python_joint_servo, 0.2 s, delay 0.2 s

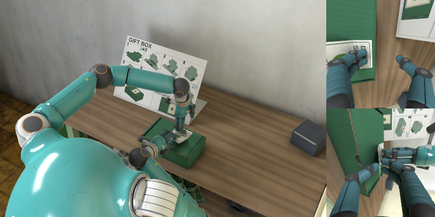R joints 52 22 -52 130 -29 -101 59, 489 -43 867, 92 -3 -39, 39 -2 92, 2, tips 0 -11 145, 12 8 146, -12 8 147. L joints 121 27 -92 67 91 -71 -115, 616 -44 858, 25 -2 -97, 97 -3 25, 65, tips 0 44 146, 12 -38 145, -12 -38 145. Torso joints 396. Base. Camera -531 -625 2032, 65 39 -65, 52 -86 0
right.servo_j([0.911, 0.377, -0.900, 2.276, -0.513, -1.761, 1.024])
right.gripper.move(0.002)
right.move_thumb(0.000, -0.011, 0.145)
right.move_index(0.012, 0.008, 0.146)
right.move_middle(-0.012, 0.008, 0.147)
left.servo_j([2.116, 0.469, -1.606, 1.164, 1.580, -1.243, -2.006])
left.gripper.move(0.065)
left.move_thumb(0.000, 0.044, 0.146)
left.move_index(0.012, -0.038, 0.145)
left.move_middle(-0.012, -0.038, 0.145)
torso.move(0.396)
base.move(0.000, 0.000, 0.000)

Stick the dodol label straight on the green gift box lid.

right.servo_j([0.916, 0.375, -0.897, 2.279, -0.510, -1.764, 1.020])
right.gripper.move(0.001)
right.move_thumb(0.000, -0.009, 0.144)
right.move_middle(-0.012, 0.008, 0.146)
left.servo_j([2.114, 0.467, -1.614, 1.174, 1.561, -1.234, -1.992])
left.gripper.move(0.074)
left.move_index(0.012, -0.047, 0.147)
left.move_middle(-0.012, -0.047, 0.148)
torso.move(0.395)
